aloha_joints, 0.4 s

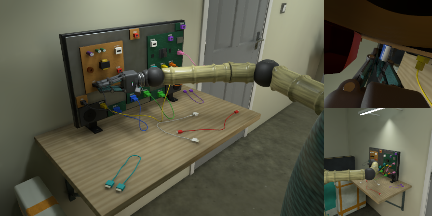R joints 90 24 87 80 5 -24 -6, 895 209 215, 17 99 -2, 1 -2 -100, 9. Torso joints 550. Camera 14 575 589, 71 -54 -45, -60 -80 1
[1.575, 0.414, 1.512, 1.400, 0.086, -0.419, -0.100, 0.08, 0.550]

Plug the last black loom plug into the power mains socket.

[1.576, 0.410, 1.510, 1.391, 0.084, -0.432, -0.103, 0.17, 0.550]
